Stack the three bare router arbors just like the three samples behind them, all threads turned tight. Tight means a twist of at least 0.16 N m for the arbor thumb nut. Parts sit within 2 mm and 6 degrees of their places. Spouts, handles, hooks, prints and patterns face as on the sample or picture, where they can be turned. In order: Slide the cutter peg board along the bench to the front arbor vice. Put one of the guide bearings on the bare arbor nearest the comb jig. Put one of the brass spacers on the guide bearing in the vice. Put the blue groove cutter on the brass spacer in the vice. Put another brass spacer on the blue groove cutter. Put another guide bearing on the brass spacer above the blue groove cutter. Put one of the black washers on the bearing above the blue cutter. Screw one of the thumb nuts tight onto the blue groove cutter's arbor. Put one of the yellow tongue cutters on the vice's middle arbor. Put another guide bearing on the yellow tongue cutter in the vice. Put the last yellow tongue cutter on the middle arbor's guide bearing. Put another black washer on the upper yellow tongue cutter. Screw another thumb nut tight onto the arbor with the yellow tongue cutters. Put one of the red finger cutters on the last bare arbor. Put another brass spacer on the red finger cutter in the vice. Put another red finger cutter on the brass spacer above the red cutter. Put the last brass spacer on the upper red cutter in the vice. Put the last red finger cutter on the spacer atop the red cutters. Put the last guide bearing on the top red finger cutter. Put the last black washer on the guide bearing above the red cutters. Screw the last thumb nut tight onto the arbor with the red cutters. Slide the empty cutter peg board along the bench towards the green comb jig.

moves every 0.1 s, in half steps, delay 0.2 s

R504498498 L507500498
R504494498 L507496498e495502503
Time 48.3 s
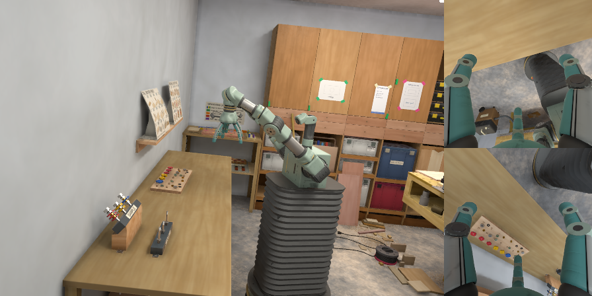C512 R527591809500600500520500402142t500418647i571541647m429541647e572557857 L519582708500600500480500598142t500582647i571459647m429459647e581556702

R504484498e496488496 L507488498e496492502
R501468499e496472496 L507472498e496478502
R501452499e495456493 L507456498e493464505
R503436497e497444492 L507438498e487460518
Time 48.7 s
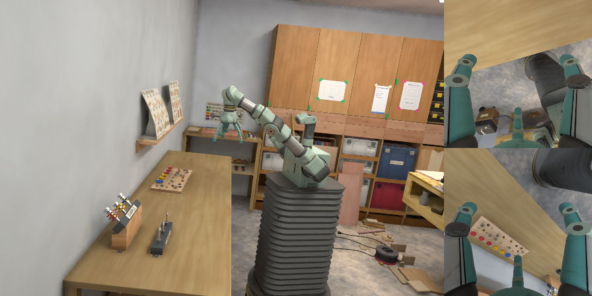C512 R527590809500600500520500402142t500418647i571541647m429541647e572556857 L519580708500600500480500598142t500582647i571459647m429459647e581555702

R504428498e498436490 L507430498e483458525
R504426498e498434490 L506430500e484456524
R504432498e497436495 L504436498e491450510
R503434497e497438495 L504436498e493446505
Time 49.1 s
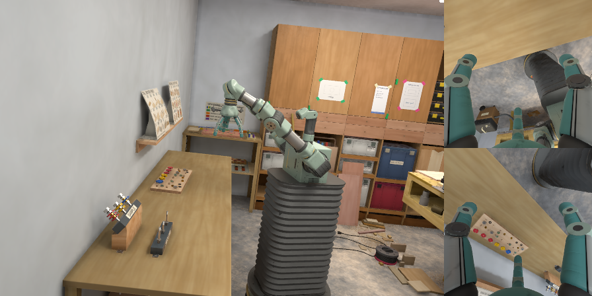C512 R527580809500600500520500402142t500418647i571541647m429541647e573546857 L519570708500600500480500598142t500582647i571459647m429459647e580547704

R503434497e497438495 L505436497e495444503
R503432497e497438495 L507436498e495444503
R504432498e497438495 L507436498e496442502
R504434498e497438495 L507436498e496442502
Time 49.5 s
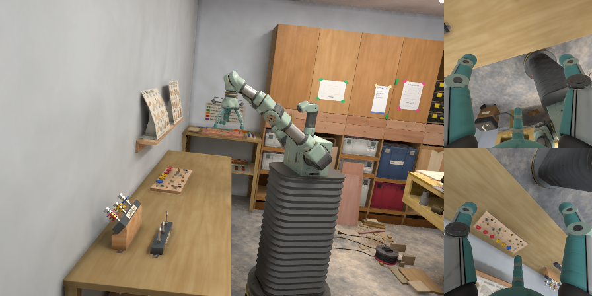C512 R527570809500600500520500402142t500418647i571541647m429541647e573536857 L519560708500600500480500598142t500582647i571459647m429459647e580538705

R504436498e496440496 L507438498e497440497
R504438498e494440498 L507440498e500438494
R504444498e492444501 L507448498e504432480
R503456497e492456501 L507460498e507442477
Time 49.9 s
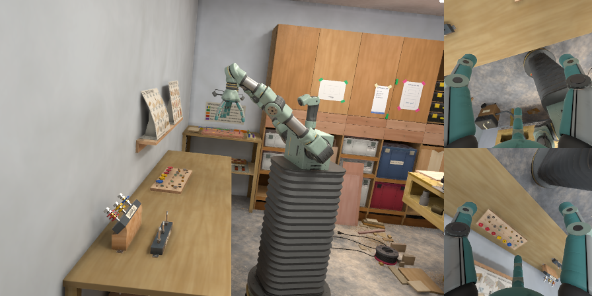C512 R527559809500600500520500402142t500418647i571541647m429541647e573526857 L519549708500600500480500598142t500582647i571459647m429459647e580528705

R503472497 L507476498e505464483
hold
R503494500
hold
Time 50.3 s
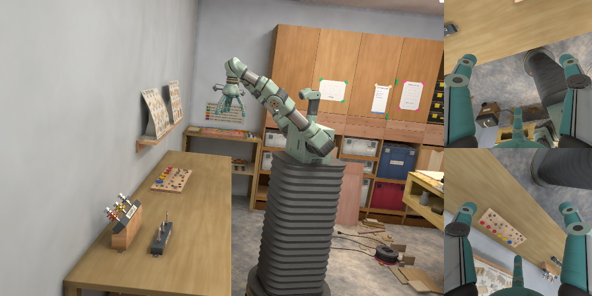C512 R527555809500600500520500402142t500418647i571541647m429541647e572521857 L519545708500600500480500598142t500582647i571459647m429459647e581519702

hold
hold
hold
hold
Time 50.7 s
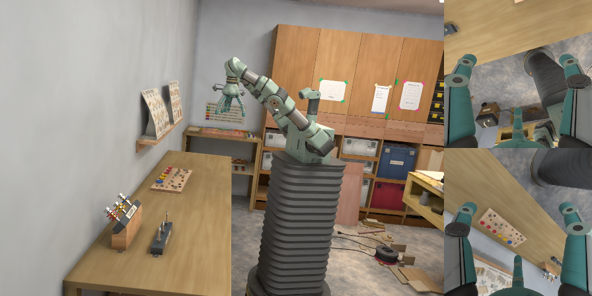C512 R527554809500600500520500402142t500418647i571541647m429541647e572521858 L519545708500600500480500598142t500582647i571459647m429459647e581519702

B505505507
B514515521
B525527536
B533537549
B538544557
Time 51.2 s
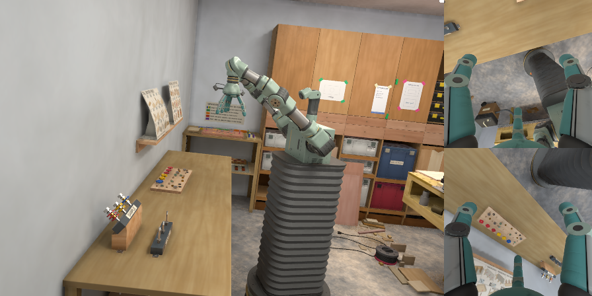C512 R522554799500600499525499403142t500418647i571541647m429541647e563520846 L520544698499600499475501597142t500582647i571459647m429459647e581520692

B540546559
B538543555
B532535547
B523525535
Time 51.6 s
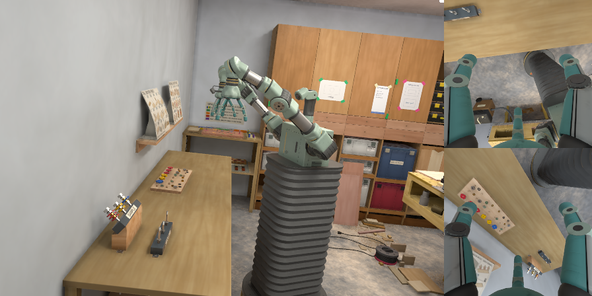C512 R506555756501600501539500408142t500418647i571541647m429541647e540520810 L518546655500600501461499592142t500582647i571459647m429459647e582520660

B512513519
B506506509
B510506512
B520512523
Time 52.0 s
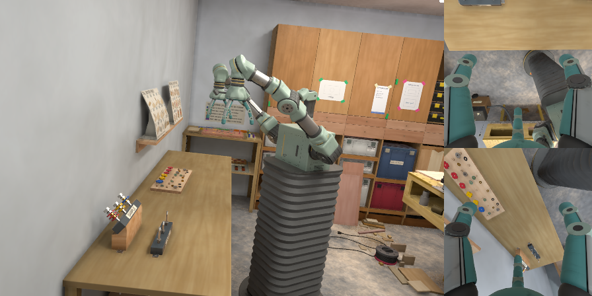C512 R503554734500600500547500412142t500418647i571541647m429541647e533521796 L523545634500600501453499588142t500582647i571459647m429459647e585519648

R493502481 B531518535
B539524543
B544528549
B546529550
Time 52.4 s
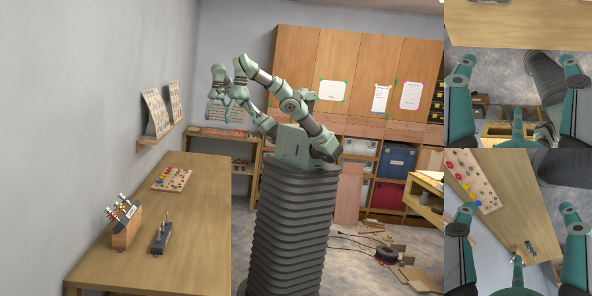C512 R497554720500600499553499415142t500418647i571541647m429541647e520520772 L525544622500600499447501585142t500582647i571459647m429459647e585520632

B543527548
B538524543
B530519536
B521513525
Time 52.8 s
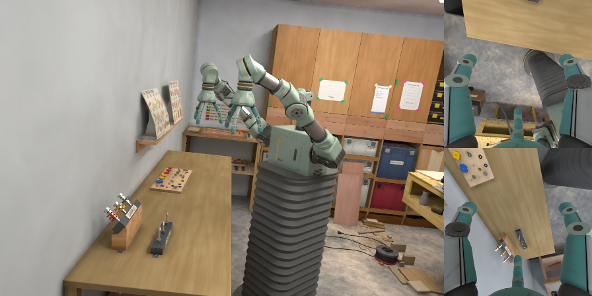C512 R489555677500600501565500424142t500418647i571541647m429541647e505520740 L529546584500600501435500576142t500582647i571459647m429459647e589519608

B511506513
hold
hold
B500500500
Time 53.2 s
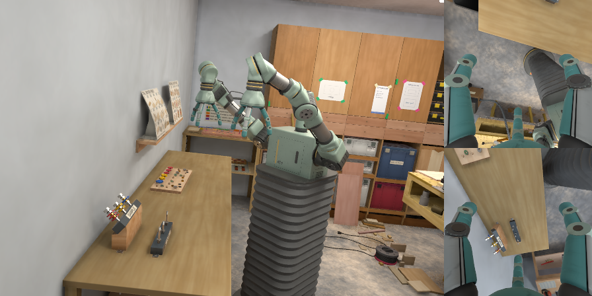C512 R488554661500600500569500428142t500418647i571541647m429541647e501520728 L535545571500600500431500572142t500582647i571459647m429459647e591519600

hold
hold
hold
hold
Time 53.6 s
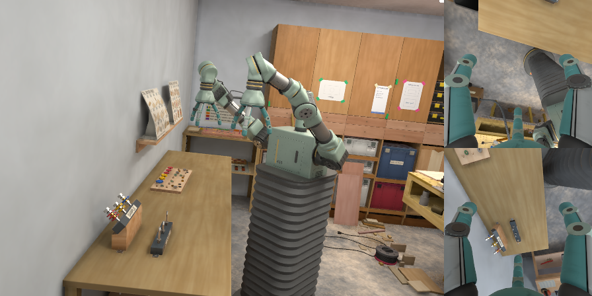C512 R488554663500600500569500428142t500418647i571541647m429541647e500520727 L535545573500600500431500572142t500582647i571459647m429459647e591519600

hold
hold
hold
hold
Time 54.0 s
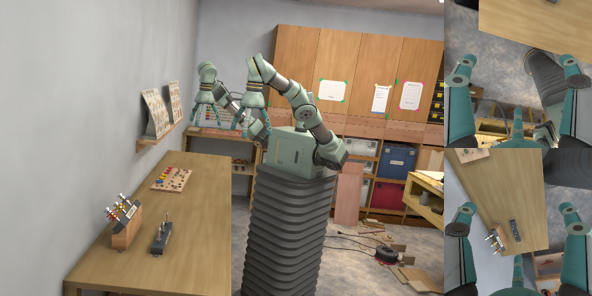C512 R488554662500600500569500428142t500418647i571541647m429541647e500520727 L535545572500600500431500572142t500582647i571459647m429459647e591519600

hold
R503500497
R499504501500502500500
R489514509497504497500
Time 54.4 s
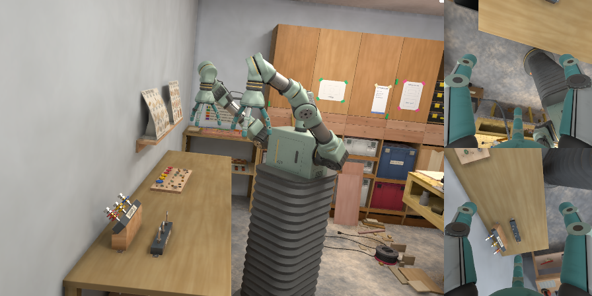C512 R488554663500600500569500428142t500418647i571541647m429541647e500520727 L535545572500600500431500572142t500582647i571459647m429459647e591519600

R478526515496506496500
R466540523493510493500
R455552530491514492500e461562532
R444568539488520489500e456580544
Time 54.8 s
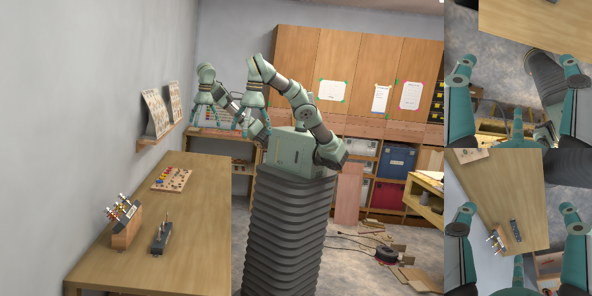C512 R485558664502600498567497426142t500418647i571541647m429541647e498524730 L535545572500600500431500572142t500582647i571459647m429459647e591519600

R438580549488524489500e455594557
R431592562487530488500e460604569
R428602575485534490500e467612580
R428610591485540490500e476618591
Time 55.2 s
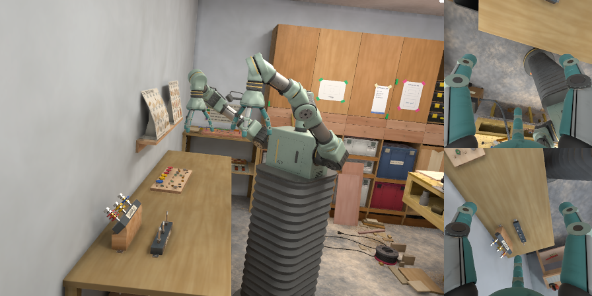C512 R477568670507599492559490420142t500418647i571541647m429541647e492537739 L535545572500600500431500572142t500582647i571459647m429459647e590520600

R430618606487546491500e491620604
R434620620488550492500e507618613
R440622637491554495500e524616620
R448618652494558498500e540606624
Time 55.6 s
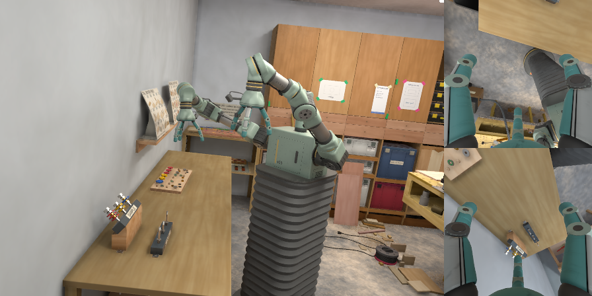C512 R465585683510598482540480411142t500418647i571541647m429541647e489556755 L534545572500600500431500572142t500582647i571459647m429459647e591519600

R456612667497562500500e559594627
R467600679500564503500
R479588687505564507500
R492572690508562509500
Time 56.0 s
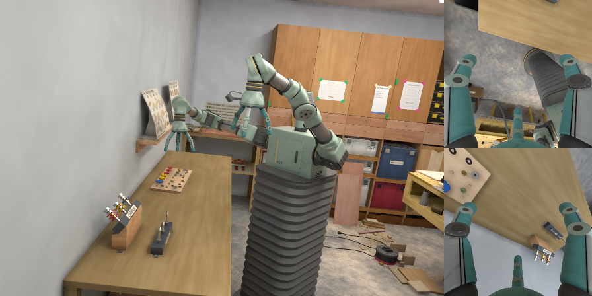C512 R456604706505597476511476404142t500418647i571541647m429541647e498571775 L534545572500600500431500572142t500582647i571459647m429459647e591519600

R502556691512560511500e601530606
R511540686513556512500e603512594 Le490508502
R519524677515552513500e603494583
R524510666516548515500e598486571
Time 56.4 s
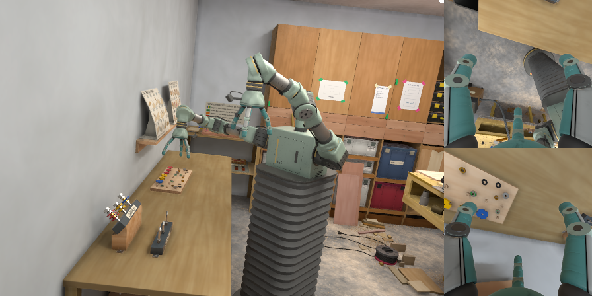C512 R454617740492598481475480405142t500418647i571541647m429541647e514578792 L535545572500600500431500572142t500582647i571459647m429459647e591519599

R526498649516542515500e588480554
R528490629518536513500e578478545
R526486606516530512500e564478533
R523484582513522509500e548480524
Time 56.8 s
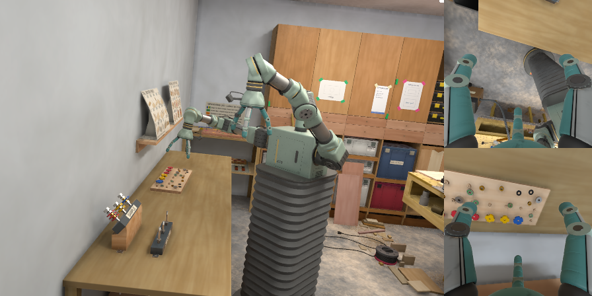C512 R458619764481598493455485412142t500418647i571541647m429541647e529575802 L535545572500600500431500572142t500582647i571459647m429459647e591520600

R518486558510516506500e535484515
R512488535
hold
R505496507
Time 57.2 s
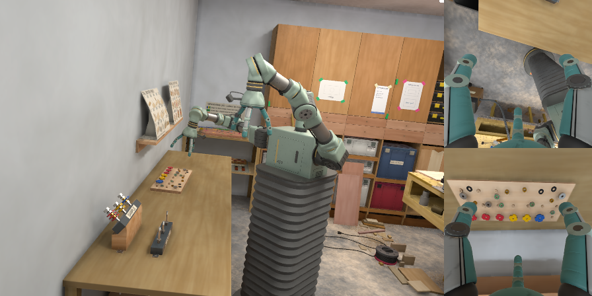C512 R460617776477597501446488417142t500418647i571541647m429541647e536573806 L535545572500600500431500572142t500582647i571459647m429459647e590520600

hold
hold
hold
hold
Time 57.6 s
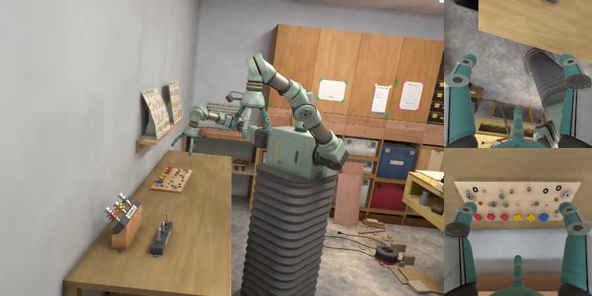C512 R461617777477597502446489417142t500418647i571541647m429541647e537572806 L535545572500600500431500572142t500582647i571459647m429459647e590520600

hold
R506494500
hold
R506492500
R506494500
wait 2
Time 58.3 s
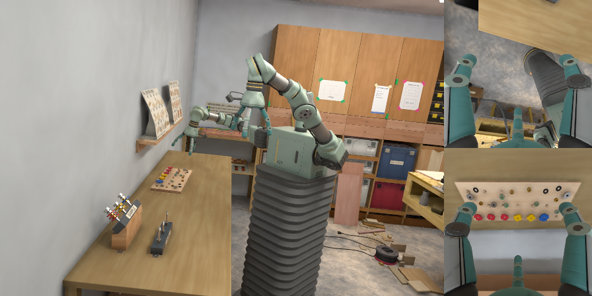C512 R461616777477597502446489417142t500418647i571541647m429541647e537572806 L535545572500600500431500572142t500582647i571459647m429459647e590520600

hold
R497506500500494500500t500506500i495497500m505497500
R494516500500488497500t500512500i490494500m510494500
R489528501500482497500i490494500m510494500
R485536502501476496500t500509499i491495499m509495499
R482542503501474496500t500506500i491495500m509495500
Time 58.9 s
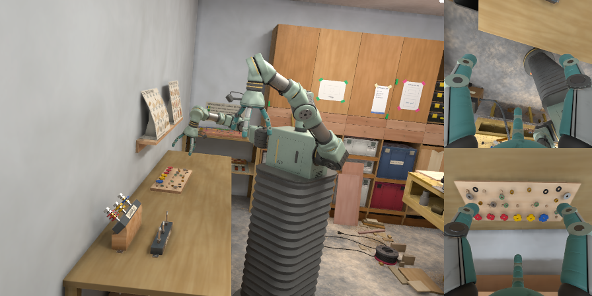C512 R460618777478598501448489415131t500427647i564537647m436537647e536573806 L535545572500600500431500572142t500582647i571459647m429459647e590520600

R480544501502472494500t500506500i490495500m510495500
R480544501502470494500t500506500i490494500m510494500
R480544501502470494500t500507500i490494500m510494500
R480544501502470494500t500507500i490494500m510494500
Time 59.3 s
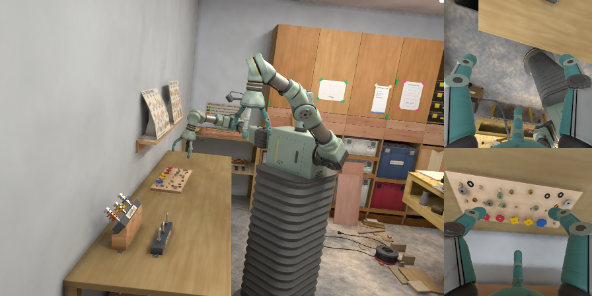C512 R457625777481598499460491409109t500435647i553531647m447531647e533573805 L535545572500600500431500572142t500582647i571459647m429459647e590520600

R482542500502472494500t500508500i490494500m510494500
R482542503502472494500t500508500i490494496m510494496
R483544501502472494500t500509500i490494492m510494492
R482544503504470496500t500509500i489494488m511494488
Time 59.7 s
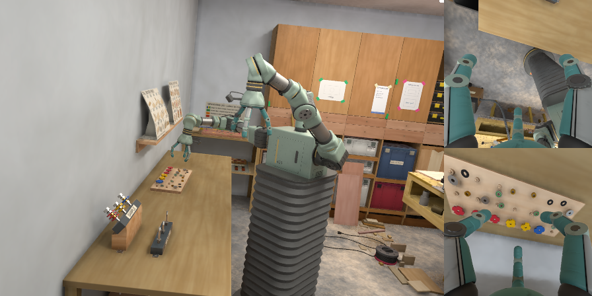C512 R453633777485599497477493403081t500445647i539523646m461523646e529574802 L535545572500600500431500572142t500582647i571459647m429459647e590520600

R482544500504470496500t500510497i490494489m510494489
R482544500504470496500t500512492i490494493m510494493
R483544501504472496500t500512489i491495497m509495497
R483544501504472496500t500512489i491495499m509495499
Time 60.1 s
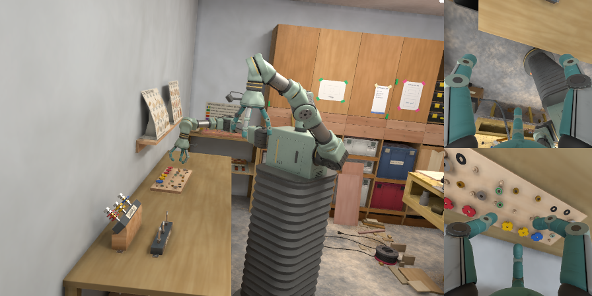C512 R450639777488599497491495401056t500456645i528516634m472516634e525575800 L535545572500600500431500572142t500582647i571459647m429459647e590520600

R483544501504472496500t500510493i495497500m505497500
R484544500505470494500t500508497i495497500m505497500
R486546501507470495500t500506499
R489546501505470497500t500505500
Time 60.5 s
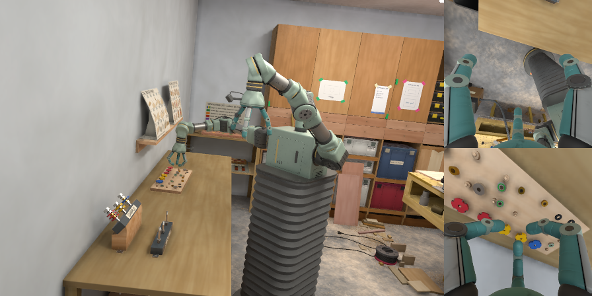C512 R447647777492600497506497400033t500470633i519511633m481511633e519576797 L535545572500600500431500572142t500582647i571459647m429459647e590520600

R489546501505472497500t500505500
R493538502504476498500t500503499
R497532500504480498500t500504498i495497497m505497497
Rt500503500i499500500m501500500
